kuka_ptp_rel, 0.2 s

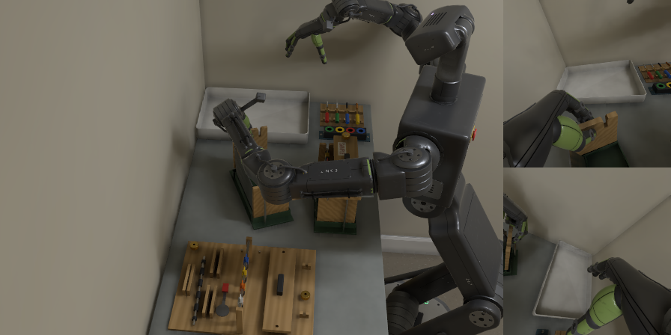R joints 88 59 -59 117 -108 96 -129, 470 -248 330, 0 0 -100, 100 1 0, 96, tips 15 -12 123, 21 106 124, 4 106 125, -13 107 122, -28 104 102. L joints 79 22 -78 68 104 -58 -4, 561 -8 173, -31 -27 -91, -66 75 0, 5, tips 15 -37 124, 23 -56 126, 7 -57 125, -10 -43 56, -22 -41 51. Torso joints 448. Base. Camera -61 1376 1390, 30 -68 -67, -92 -40 -1

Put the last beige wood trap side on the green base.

L: PTP_REL {A1 -0.26, A2 0.06, A3 0.02, A4 -0.02, A5 -0.07, A6 0.12, A7 -0.20}
L: GRIP(0.0)
